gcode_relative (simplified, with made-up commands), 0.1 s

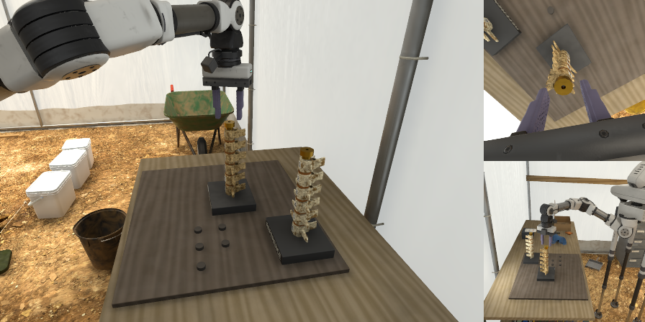R 795 -200 269, 1 0 -100, -54 84 -1, 44. Base. Camera 293 -732 502, 64 62 -45, 70 -72 0

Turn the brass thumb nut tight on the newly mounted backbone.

G91 G1 X-6.0 Y1.8 Z7.4 A-0.5 B-1.2 C1.0 S43.9
